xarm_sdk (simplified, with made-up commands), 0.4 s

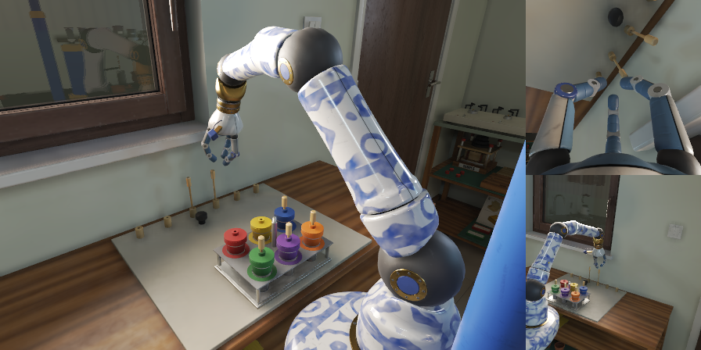R 648 -47 188, 26 3 -97, 96 8 26, 24, tips 0 -20 146, 17 10 146, -17 10 146. Base. Camera -76 410 522, 69 -59 -42, -65 -76 0
arm.set_servo_cartesian([647.7, -46.9, 188.1, 165.0, -0.3, 94.8])
arm.set_gripper_position(143)
arm.move_thumb(0.0, -20.0, 146.3)
arm.move_index(17.2, 10.1, 146.2)
arm.move_middle(-17.4, 10.0, 146.2)
base.move(0.0, 0.0, 0.0)

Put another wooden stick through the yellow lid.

arm.set_servo_cartesian([681.7, -43.6, 168.9, 164.0, -0.1, 91.3])
arm.set_gripper_position(144)
arm.move_thumb(0.0, -19.5, 146.2)
arm.move_index(16.7, 9.3, 146.3)
arm.move_middle(-17.5, 10.0, 146.1)
base.move(0.0, 0.1, 0.0)
